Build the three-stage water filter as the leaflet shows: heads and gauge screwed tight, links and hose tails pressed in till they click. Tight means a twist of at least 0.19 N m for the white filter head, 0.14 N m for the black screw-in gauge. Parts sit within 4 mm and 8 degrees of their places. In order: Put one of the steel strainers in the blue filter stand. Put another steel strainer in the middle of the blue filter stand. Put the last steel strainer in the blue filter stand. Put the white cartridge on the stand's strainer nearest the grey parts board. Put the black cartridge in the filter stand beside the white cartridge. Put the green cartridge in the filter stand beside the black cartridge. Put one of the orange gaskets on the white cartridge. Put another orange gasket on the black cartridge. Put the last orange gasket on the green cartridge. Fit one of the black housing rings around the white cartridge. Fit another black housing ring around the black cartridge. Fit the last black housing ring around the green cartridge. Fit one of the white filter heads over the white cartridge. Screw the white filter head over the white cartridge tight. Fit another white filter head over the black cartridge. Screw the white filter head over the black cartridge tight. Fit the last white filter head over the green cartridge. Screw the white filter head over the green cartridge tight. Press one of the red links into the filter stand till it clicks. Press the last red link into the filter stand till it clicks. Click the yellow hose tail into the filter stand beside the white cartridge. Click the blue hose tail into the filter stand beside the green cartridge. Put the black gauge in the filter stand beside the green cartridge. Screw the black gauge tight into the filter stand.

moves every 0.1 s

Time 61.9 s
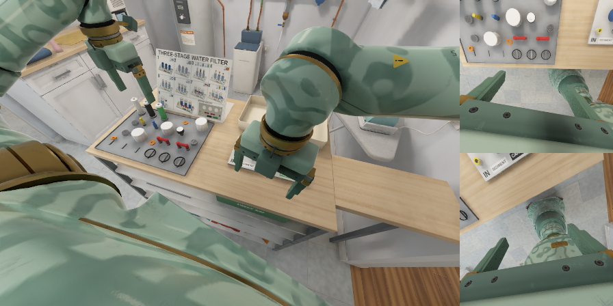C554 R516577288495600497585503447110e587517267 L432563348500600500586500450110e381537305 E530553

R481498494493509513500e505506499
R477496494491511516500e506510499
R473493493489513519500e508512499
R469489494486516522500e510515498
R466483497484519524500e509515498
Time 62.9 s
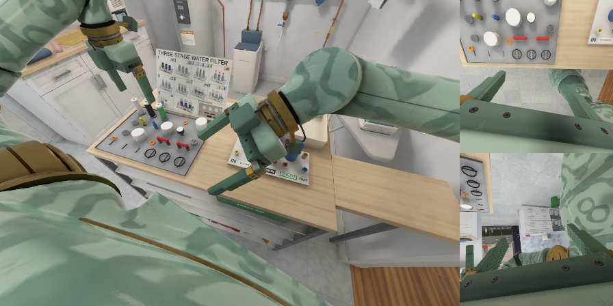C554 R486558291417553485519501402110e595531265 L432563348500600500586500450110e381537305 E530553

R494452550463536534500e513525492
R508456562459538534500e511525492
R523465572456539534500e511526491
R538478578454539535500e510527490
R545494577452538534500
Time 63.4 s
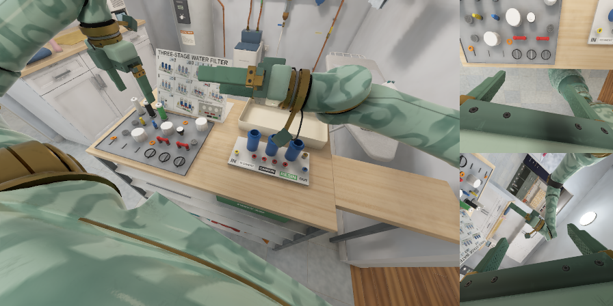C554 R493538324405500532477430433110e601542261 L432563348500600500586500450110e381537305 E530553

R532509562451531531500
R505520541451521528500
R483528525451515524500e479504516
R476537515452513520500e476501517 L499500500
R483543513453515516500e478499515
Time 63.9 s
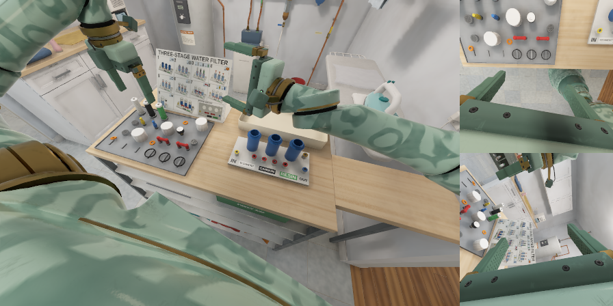C554 R495550345426507567508402519110e594547265 L432563348500600500586500450110e381537305 E530553

R502542518458521511500e483497511
R523542523463524505500e489497507
R535540522466525502500e492497505
R536539513467523500500e493497504
R532537503468520499500e493497504
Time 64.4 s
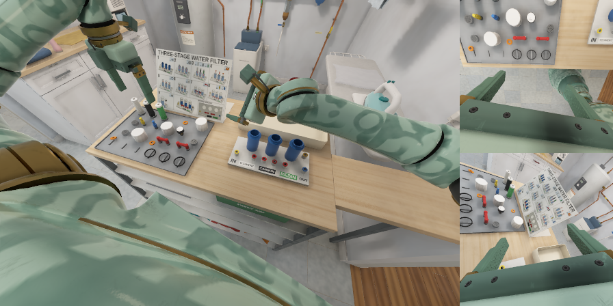C554 R506572355454549574539436566110e588546269 L432563348500600500586500450110e381537305 E530553

R528535493468518499500e493499504
R527535486469516499500e495501503
R527533481471515498500e497504501
R525530477474513498500e499505500
R521525475476511498500e499505500
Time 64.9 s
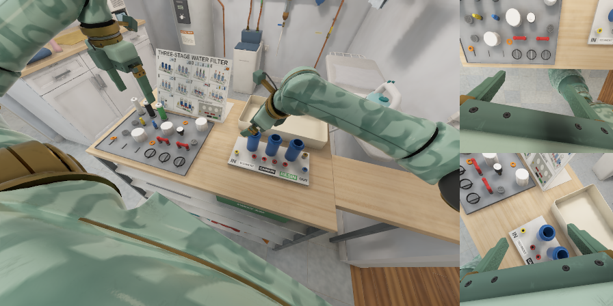C554 R520589347474583549560474576110e586548269 L432563348500600500586500450110e381537305 E530553

R519520477479509498500e499505500
R515516479482507498500e499504500
R512513480484505498500e498505500
R510509483487503498500e498503500
R508506487491502498500e499502500
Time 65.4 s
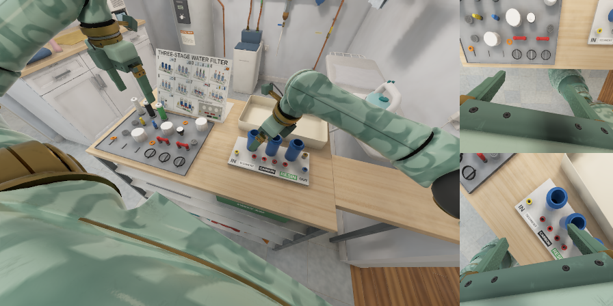C554 R528597336481595523568496573110e586550269 L432563348500600500586500450110e381537305 E530553

R505504491494502499500e500501500
R503502494496501499500e500501500
hold
R500500499499500500500
hold
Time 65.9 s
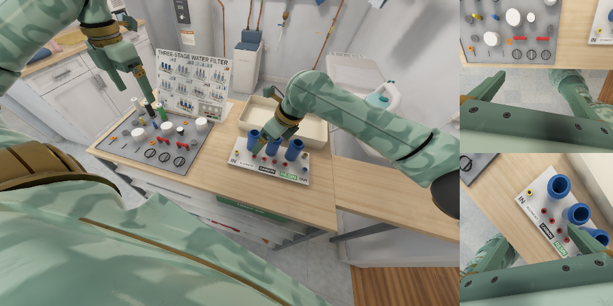C554 R530598333482597517570500572110e586551269 L432563348500600500586500450110e381537305 E530553

hold
hold
B500502501
B501506504
B502512507
B502518509
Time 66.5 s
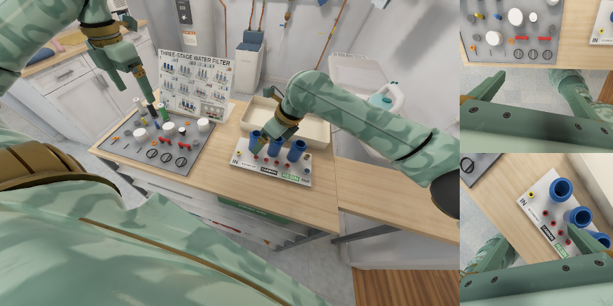C554 R529599333482597517570500572110e586551269 L432562348500600500586500450110e381537306 E530553

B503523512
B503528515
B504533518
B504537521
B505541523
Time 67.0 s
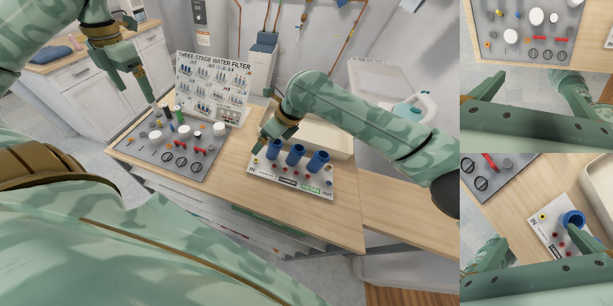C554 R529599333482597517570500572110e586551269 L432562348500600500586500450110e381537305 E530553

B505545525
B505548527
B505551528
B506553529
B506555530
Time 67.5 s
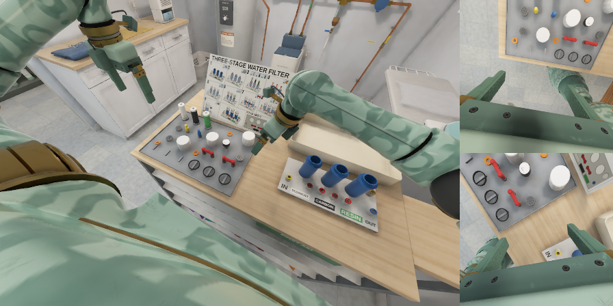C554 R530599333482597517570500572110e586551269 L432563348500600500586500450110e381537305 E530553

B506556531
B506557531
B506556531
B506555530
B505554530
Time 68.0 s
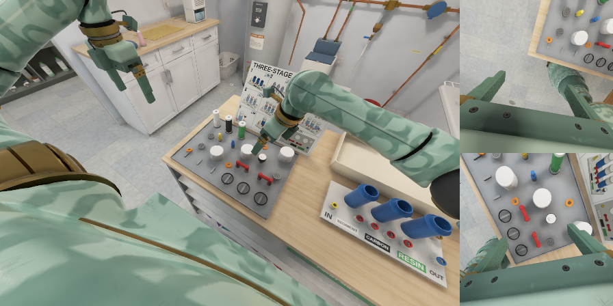C554 R530599333482597517570500572110e586551269 L432563348500600500586500450110e381537305 E530553

B505553529
B506550527
B506547526
B505544524
B504541522
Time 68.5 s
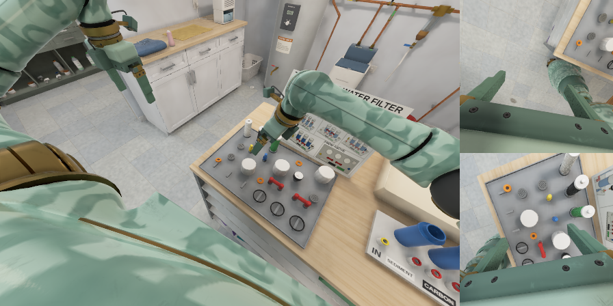C554 R530599333482597517570500572110e586551269 L432563348500600500586500450110e381537305 E530553

B504537520
R500499499 B504532518
B503526515
B502521512
B502516509
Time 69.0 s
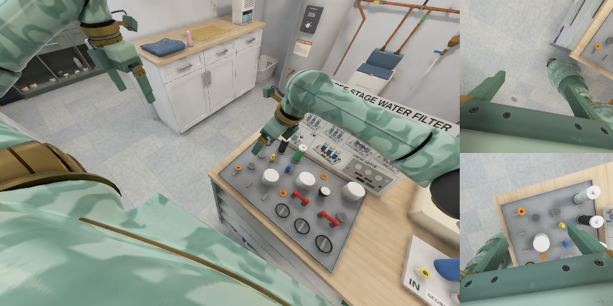C554 R530599333482597517570500572110e586551269 L432563348500600500586500450110e381537305 E530553

B502511506
hold
hold
hold
hold
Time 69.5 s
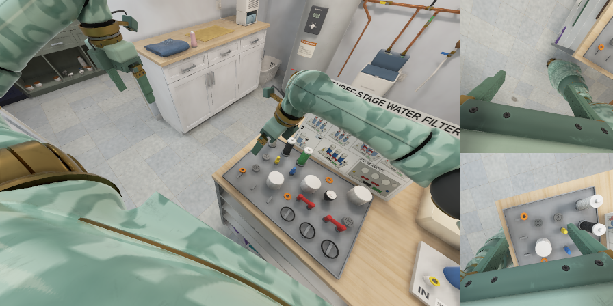C554 R529599333482597517570500572110e586551269 L432562348500600500586500450110e381537305 E530553

hold
hold
hold
hold
E496500
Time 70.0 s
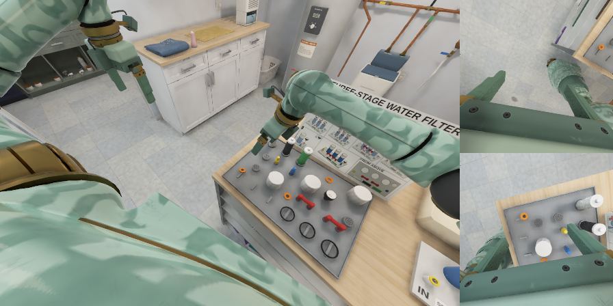C554 R530599333482597517570500572110e586551269 L432563348500600500586500450110e381537305 E530553

E478500
E450500
E416499
E385499
E362498
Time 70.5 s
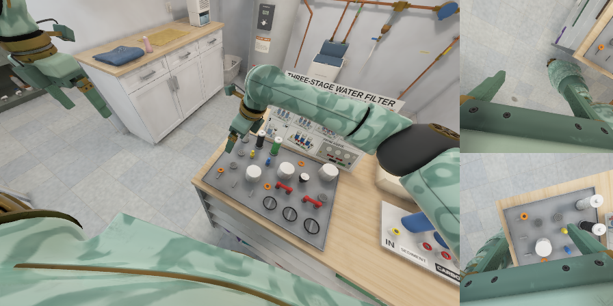C554 R499599338478597511546500589110e571551293 L401563324500600500597500476110e365537268 E513553

E348499
E346499
E355499
E375499
E404499
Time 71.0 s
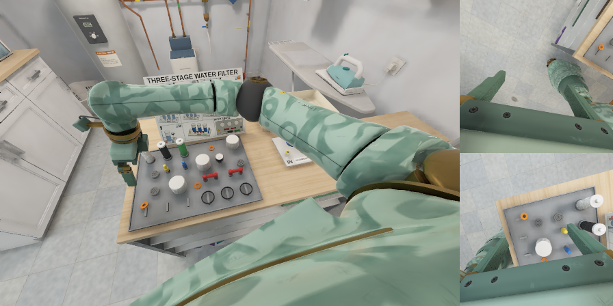C554 R423599307477597493471500596110e507551326 L363563229500600500586500551110e376537164 E469553

E439499
hold
hold
hold
hold
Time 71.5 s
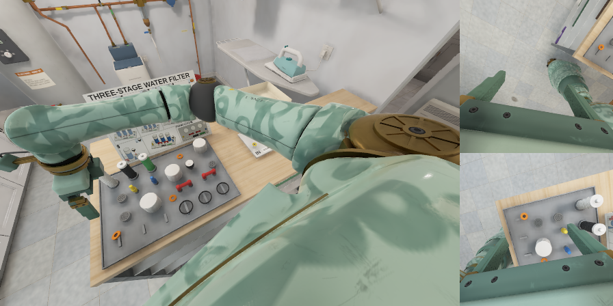C553 R409599290479597488451500587110e486551326 L366563201500600500573500568110e393537140 E457552

hold
hold
R500513498
R499527496500500500460
R499539495500500500460
R499544495500499501460
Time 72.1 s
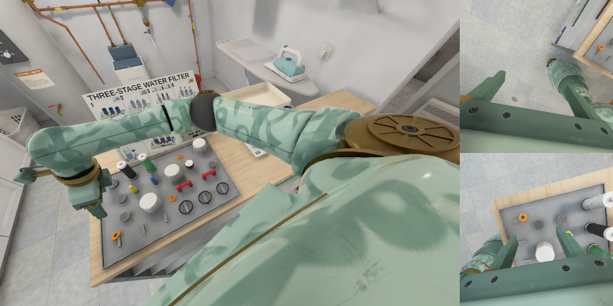C553 R408611288479597488451500587061e486557324 L366563201500600500573500568110e393537140 E457552

R499547495500499501479
R500546496
R500540497
R500530497
R500516498
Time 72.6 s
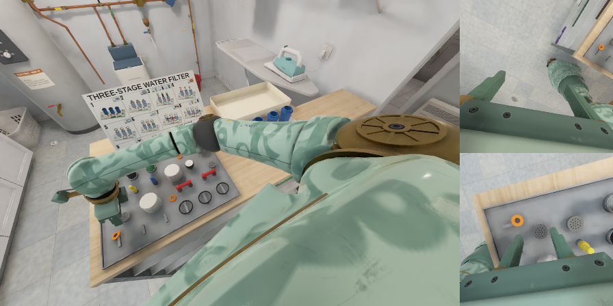C553 R408632286479597487450500587050e487569318 L366563201500600500573500568110e393537140 E457552

hold
hold
hold
hold
R499509503
R498517505
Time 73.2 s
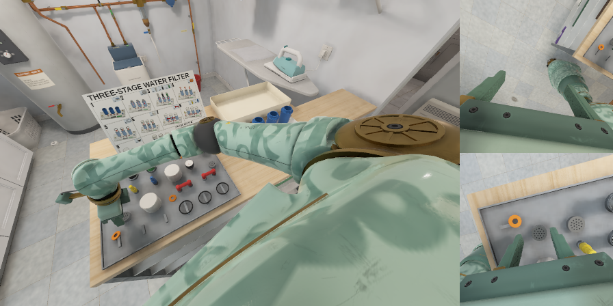C553 R407635288479597488450500587050e487571317 L366563201500600500573500568110e393537140 E457552

R498519504
R499516502
R500512500
R500507500
hold
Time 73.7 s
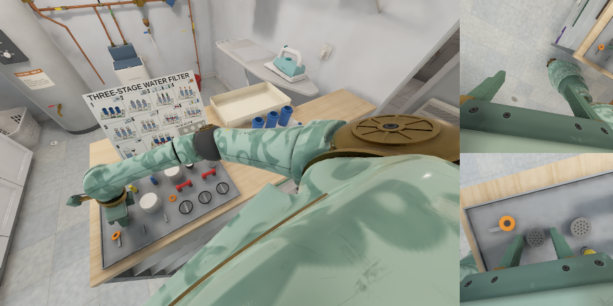C553 R407641288479597487450500587050e487574314 L366563201500600500573500568110e393537140 E457552

hold
R501500500500500500478
hold
hold
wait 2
R500499500500500500496
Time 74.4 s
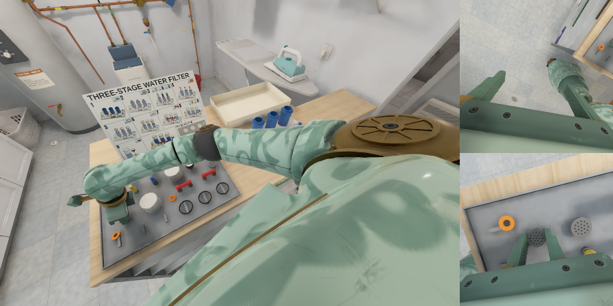C553 R407641288479597487450500587031e487574314 L366563201500600500573500568110e393537140 E457552

hold
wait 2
R501496500
R501490500
R503477502
R506464505
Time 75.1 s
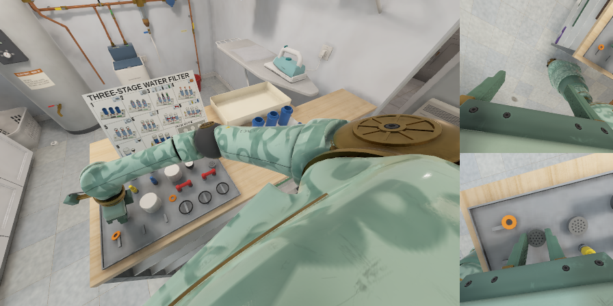C553 R407637289478597488450500587031e488572317 L366563201500600500573500568110e393537140 E457552

R514456511
R521455516
R528459522
R533464526
R537469529
